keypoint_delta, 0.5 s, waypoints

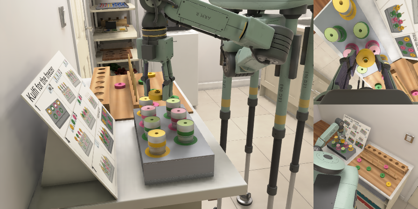R -11 269 768, 0 100 1, -89 0 45, 50. Base. Camera 1296, -2 37 93, 100 4 0

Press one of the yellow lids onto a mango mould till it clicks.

R495495354493500502509501494 B500500500
